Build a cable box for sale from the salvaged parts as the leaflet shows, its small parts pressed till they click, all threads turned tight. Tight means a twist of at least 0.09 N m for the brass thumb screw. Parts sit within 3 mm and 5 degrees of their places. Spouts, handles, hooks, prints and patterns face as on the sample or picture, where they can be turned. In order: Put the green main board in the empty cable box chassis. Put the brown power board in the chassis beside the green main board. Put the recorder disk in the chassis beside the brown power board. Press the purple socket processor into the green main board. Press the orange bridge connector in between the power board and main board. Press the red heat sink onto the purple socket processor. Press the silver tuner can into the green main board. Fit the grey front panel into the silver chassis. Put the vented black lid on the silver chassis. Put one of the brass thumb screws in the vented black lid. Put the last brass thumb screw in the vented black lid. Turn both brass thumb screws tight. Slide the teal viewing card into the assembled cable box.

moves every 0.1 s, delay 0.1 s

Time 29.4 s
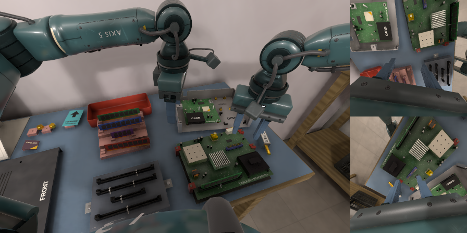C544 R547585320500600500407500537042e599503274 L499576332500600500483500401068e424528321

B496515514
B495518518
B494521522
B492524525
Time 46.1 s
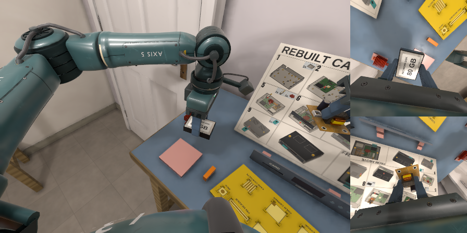C544 R587562314509591540402500521029e628512233 L517586327500600500456500410055e442533324

B496488490
B495484487
R501500500 B494480484
B493477481
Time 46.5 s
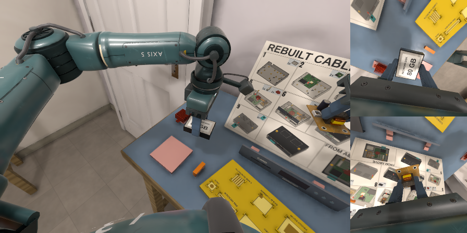C544 R587562314509591540402500521029e628512233 L517586327500600500455500410055e441533324

B492474478
B491471476
B490469474
B489467473
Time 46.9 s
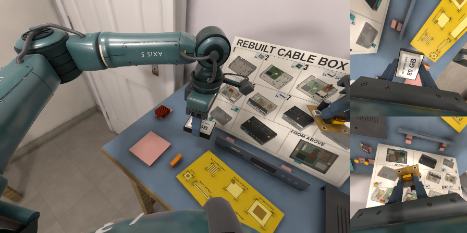C544 R587562314509591540402500521029e628512233 L517586327500600500455500410055e441533325

B489465471
B488464470
B488463470
B488463469
